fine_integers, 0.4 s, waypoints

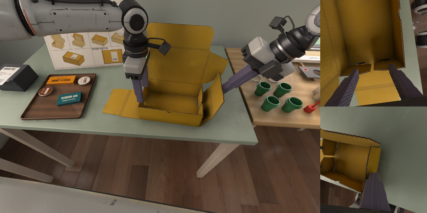R 508 -154 140, 8 45 -89, 3 -89 -45, 0. L 505 133 87, 1 1 -100, -100 1 -1, 71. Base. Head 8 53. Camera 142 10 483, 60 9 -79, 15 -99 0
50780,-15352,14047,-26682,-121,-1156,0,50500,13254,8681,-22040,22259,0,7074,0,0,0,1482,9194

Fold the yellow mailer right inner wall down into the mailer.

50943,-15100,13598,-26711,-122,-1187,4000,50289,13261,7235,-22085,22293,35,7194,-5,0,0,1468,9190
